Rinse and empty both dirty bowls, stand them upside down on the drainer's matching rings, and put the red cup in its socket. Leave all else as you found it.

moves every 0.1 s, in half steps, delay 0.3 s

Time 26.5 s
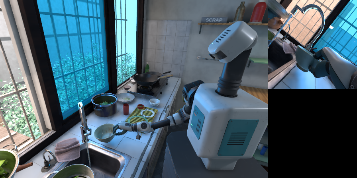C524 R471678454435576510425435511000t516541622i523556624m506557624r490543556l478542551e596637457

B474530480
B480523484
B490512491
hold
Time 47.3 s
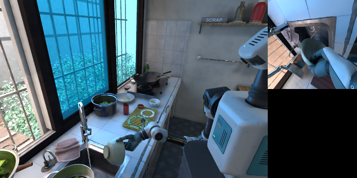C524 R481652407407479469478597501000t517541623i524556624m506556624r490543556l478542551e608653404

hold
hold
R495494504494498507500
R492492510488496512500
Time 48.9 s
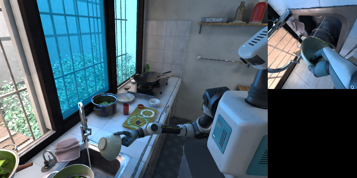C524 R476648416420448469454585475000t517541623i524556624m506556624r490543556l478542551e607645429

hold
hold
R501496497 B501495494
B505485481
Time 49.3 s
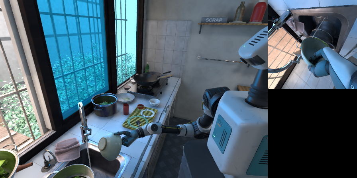C524 R476648416420449469455586475000t517541623i524556624m506556624r490543556l478542551e607645429

B509472464
B511460450
B513450439
B515445433
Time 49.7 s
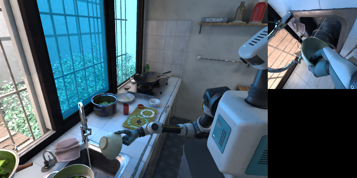C524 R477647420419449471454586477000t517541623i524556624m506556624r490543556l478542551e608645432

B516443430
B515444431
B513449436
B511456445
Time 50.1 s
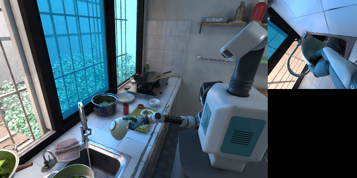C524 R488648461415449486451586485000t517541623i524556624m506556624r490543556l478542551e619645449

B509466457
B506478472
hold
hold
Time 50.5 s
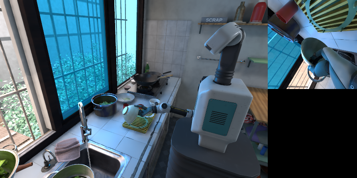C524 R508648502414449502449586494000t517541623i524556624m506556624r490543556l478542551e634645464

hold
hold
hold
R502498507
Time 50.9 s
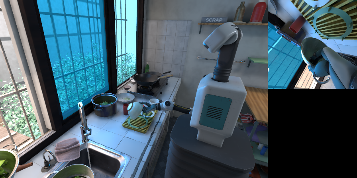C524 R514648512414449506449586497000t517541623i524556624m506556624r490543556l478542551e638646467

hold
hold
hold
R498494496
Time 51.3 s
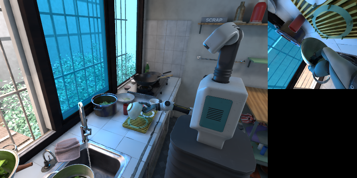C524 R514648511414449506449586497000t517541623i524556624m506556624r490543556l478542551e639645468

hold
hold
hold
hold
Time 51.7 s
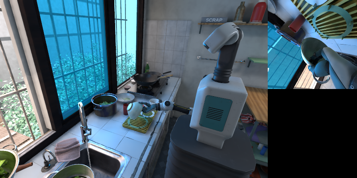C524 R514648511414449506449586497000t517541623i524556624m506556624r490543556l478542551e639645468

hold
hold
hold
hold
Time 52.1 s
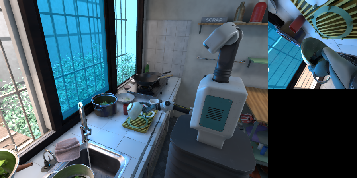C524 R514648512414449506449586497000t517541623i524556624m506556624r490543556l478542551e639645469

R497498500499498507500
R498500506497496513500
R498506509495496515500
R498510509495496512500
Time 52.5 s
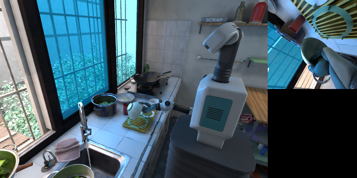C524 R514648511414449506449586497000t517541623i524556624m506556624r490543556l478542551e639645468

R498514506495496512500
R498512506498498511500
R499516504498498509500
R497520500499498507500
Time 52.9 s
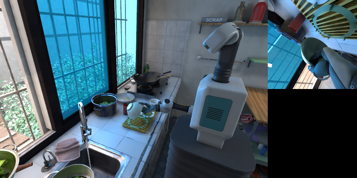C524 R514650513418442506442581493000t517541623i524556624m506556624r490543556l478542551e639642475

R497516497
R497504497
hold
hold
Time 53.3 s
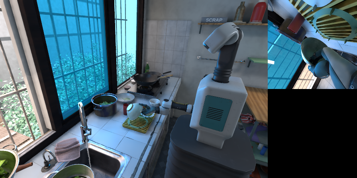C524 R515654515422438505438578491000t517541623i524556624m506556624r490543556l478542551e637641478

hold
hold
hold
hold
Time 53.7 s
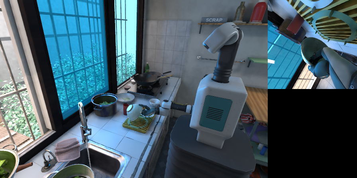C524 R515656515422437505437577491000t517541623i524556624m506556624r490543556l478542551e636641478

hold
hold
hold
R497502497499500502500
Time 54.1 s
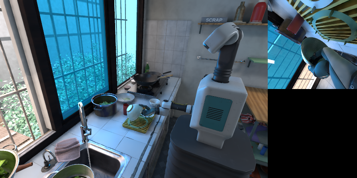C524 R515656515422438505437577491000t517541623i524556624m506556624r490543556l478542551e636641478

R498510499
R498520499497502503500
R498524499499502504500
R498526499499502504500
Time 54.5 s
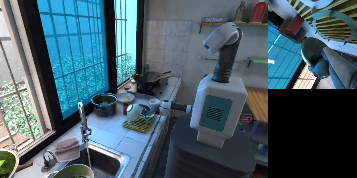C524 R515656515422438505437577491000t517541623i524556624m506556624r490543556l478542551e636642477

R498524499
R501518498500500497500
R503512500500498494500
R507508501499496489500
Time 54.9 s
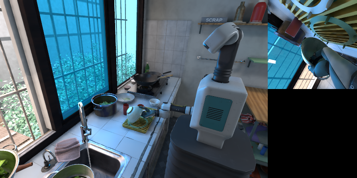C524 R515661515423436507436576491000t517541623i524556624m506556624r490543556l478542551e634643476

R507504501500496484500
R510500501500496482500
R511500502500496482500
R511502502501496480500
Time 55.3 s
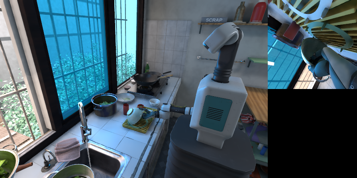C524 R515665516421440506439579490000t517541623i524556624m506556624r490543556l478542551e634643476

R510502503501496477500
R513504503500496476500
R515504505501496474500
R512504505502494473500
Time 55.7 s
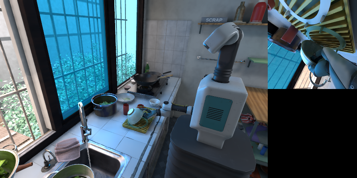C524 R517667516413451503451586489000t517542623i524556625m506556624r489543556l478542551e637642476

R510504503505494473500t502517492i498492497m499494497
R507506504508494475500t500505498i499497499m500498499
R506506502510494477500t500498501i500500499m500501500
R502504501513492479500t500497501i500501500m500502500
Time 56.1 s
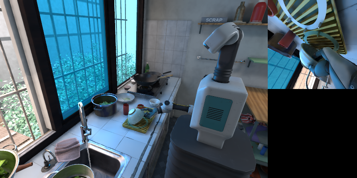C524 R520669517406467500467594488000t518543622i525557625m506556625r489543556l478542551e640641477

R503504500511492481500t500499500i500499500m500500499
R501506498510492482500t500498500i500501500m500502500
R500506500510494482500t500494499i500504499m500506500r500500501l500500501
R498506499507496485500t498492500i499505499r500498504l500498504
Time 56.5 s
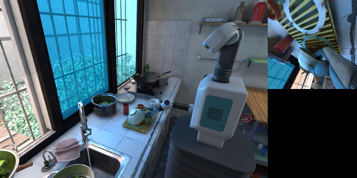C524 R522671518402483493483598493003t517541623i525560625m506558625r489543556l478542551e640640478

R498506499503500487500t497490501i499506500m500506501r500499503l500499503
R498506499502500489500t497490501i498505500m501504500r500498506l501498505
R500506497502500489500t499493501i498506500m501505500r500500504l501500503
R500506497501500490500r500500504l500500503
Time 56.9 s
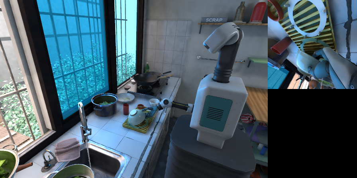C524 R522673518401495488495600499014t517534623i525564625m506562625r490543557l478541552e638641478

R500506497501500490500t500496501i499505500m500505501r500500502l500500502
R498506499502500489500m500503500r500500502
R498504499502500489500t500498500l501500501
R498502499r500500501l501500501
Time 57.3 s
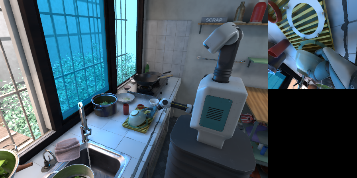C524 R522675518401502488502600500030t515525624i523573625m507568625r490541563l478540557e636642477

Ri501498500r500499501
Ri501497500
Rr500499501l500499501
Ri500497500
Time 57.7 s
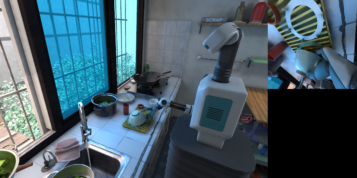C524 R522677518401509488509600501036t515522624i523576625m507571625r490541565l478540559e634643476

Rt500502500i500499500m500499500
Rt501508499i500497500m500496499r500500499l501500499
Rt501514497i500495499m499494498r500500497l501500497
Ri499494499
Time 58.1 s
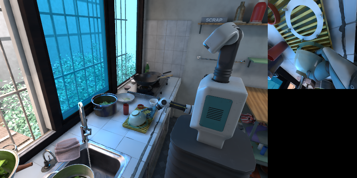C524 R522677518401509488509600501035t515522624i524574625m507571625r490540566l478539560e634643476

R501500498501500496500t500505499i500497500m500499500r500500499l500500499
R504504498502500491500t500498500i500501500m501504501r500500502l500500502
R507506498503500487500t500496500i500503500m501506501
R508508499502500486500t500495500i500504500m500507501
